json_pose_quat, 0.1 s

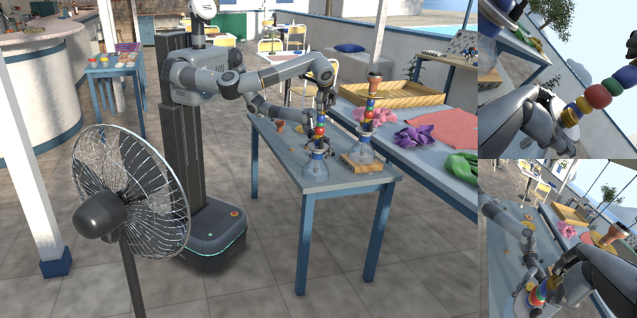R 655 75 1026, -8 1 -100, 7 100 0, 30, tips 17 20 124, 25 67 125, 6 66 124, -13 40 67. L 647 81 843, 7 -99 -9, -99 -8 11, 79, tips 19 -1 126, 29 -105 124, 6 -88 125, -17 -97 121. Base. Camera 1142 -1258 1492, -51 73 -45, 83 56 -1
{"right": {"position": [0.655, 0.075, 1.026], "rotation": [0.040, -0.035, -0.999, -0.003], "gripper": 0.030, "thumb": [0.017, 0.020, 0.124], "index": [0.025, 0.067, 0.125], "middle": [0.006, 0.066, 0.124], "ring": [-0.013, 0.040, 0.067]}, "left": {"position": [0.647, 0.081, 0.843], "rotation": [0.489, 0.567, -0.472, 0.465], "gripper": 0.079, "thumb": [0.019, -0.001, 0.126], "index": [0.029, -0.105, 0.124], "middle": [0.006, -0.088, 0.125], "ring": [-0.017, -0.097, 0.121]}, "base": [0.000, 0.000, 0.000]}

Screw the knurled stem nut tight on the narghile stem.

{"right": {"position": [0.657, 0.074, 1.025], "rotation": [0.040, -0.170, -0.985, -0.002], "gripper": 0.023, "thumb": [0.017, 0.027, 0.123], "index": [0.025, 0.066, 0.125], "middle": [0.006, 0.064, 0.124]}, "left": {"position": [0.647, 0.081, 0.839], "rotation": [0.489, 0.569, -0.471, 0.463], "gripper": 0.065, "thumb": [0.022, -0.042, 0.123], "index": [0.027, -0.077, 0.129]}}
